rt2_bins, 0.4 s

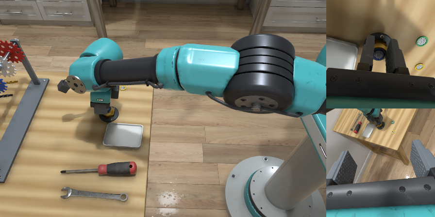R 524 -327 1128, 73 54 -42, 47 -84 -27, 94. L 810 -40 842, 20 1 -98, 3 -100 0, 22. Camera 643 451 1437, -3 -62 -78, -100 4 1

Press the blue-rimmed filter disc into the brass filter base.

0 128 128 128 128 128 128 0 128 128 132 128 128 128 154
